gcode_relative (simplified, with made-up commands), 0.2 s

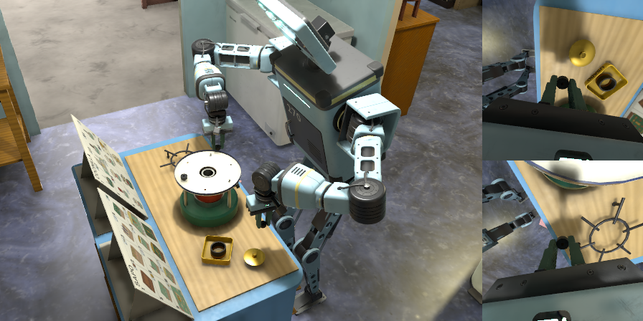R 368 -170 146, 0 0 -100, 98 -22 0, 23. L 398 260 137, 0 0 -100, 99 -11 0, 22. Base. Camera 937 1118 1247, -36 -68 -64, -89 45 2

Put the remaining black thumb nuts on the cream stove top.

T1 G91 G1 X4.5 Y7.3 Z19.7 A0.0 B0.0 C21.5 S0.0
T2 G91 G1 X3.9 Y-22.2 Z19.0 A0.1 B0.0 C22.1 S0.2
